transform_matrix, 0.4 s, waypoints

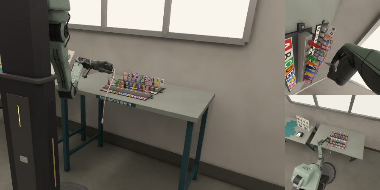R 666 -47 1009, 3 -98 -22, 100 2 4, 0, tips 23 43 129, 25 66 131, 8 54 76, -14 52 67. Base. Camera -900 -839 1400, 90 31 -31, 35 -94 7
matrix: 0.034 0.999 0.026 0.666 0.217 0.018 -0.976 -0.047 -0.976 0.039 -0.216 1.009; gripper: 0.000; thumb: 0.023 0.043 0.129; index: 0.025 0.066 0.131; middle: 0.008 0.054 0.076; ring: -0.014 0.052 0.067
base: 0.000 0.000 0.000

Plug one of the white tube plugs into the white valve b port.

matrix: 0.004 0.989 0.149 0.682 0.246 0.144 -0.959 -0.045 -0.969 0.040 -0.242 0.961; gripper: 0.001; thumb: 0.025 0.060 0.119; index: 0.028 0.050 0.121; middle: 0.008 0.054 0.075; ring: -0.013 0.052 0.067
